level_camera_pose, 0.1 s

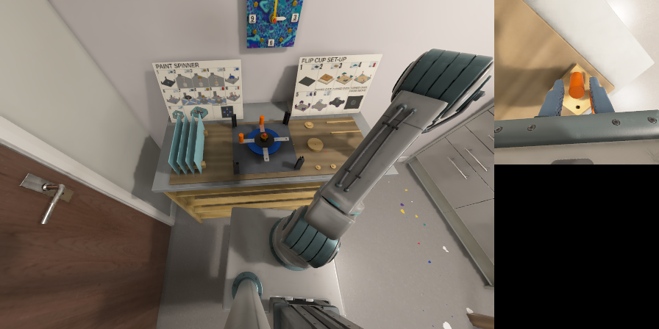R 577 601 426, 0 100 0, 79 0 -61, 35. Base. Camera 660, 0 86 51, 100 0 0
R644650357500600500579500439035 B500500500

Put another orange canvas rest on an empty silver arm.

R644653357500600500579500439035
